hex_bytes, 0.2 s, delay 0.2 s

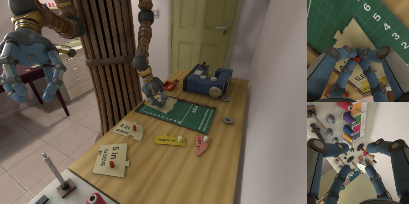R -319 182 350, 24 67 -70, -1 -72 -69, 60, tips 0 -40 179, 39 0 179, 0 39 179, -39 0 179. L 19 518 780, 34 94 6, -55 25 -80, 11, tips 0 15 179, 15 0 178, 0 -15 178, -16 -1 179. Base. Camera 557, -3 55 84, 100 5 0

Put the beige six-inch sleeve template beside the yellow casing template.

800800800800800800B158008008008008008008008008008008008007FE7F9807800800800EAC8008207FA8198007FD8037E67FC7DF7FF7F9800800800
